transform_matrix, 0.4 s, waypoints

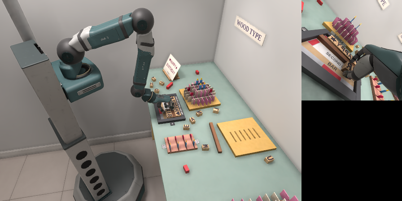R 420 -241 31, 17 -20 -96, 84 -48 25, 23, tips 17 21 124, 15 73 125, 7 45 62. Base. Camera -128 -844 824, 44 61 -66, 79 -62 -5
matrix: 0.518 0.838 0.172 0.420 0.851 -0.485 -0.203 -0.241 -0.087 0.251 -0.964 0.031; gripper: 0.023; thumb: 0.017 0.021 0.124; index: 0.015 0.073 0.125; middle: 0.007 0.045 0.062
base: 0.000 0.000 0.000

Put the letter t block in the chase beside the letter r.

matrix: 0.499 0.849 0.177 0.431 0.864 -0.470 -0.181 -0.230 -0.071 0.243 -0.967 0.049; thumb: 0.015 0.020 0.124; middle: 0.007 0.044 0.072
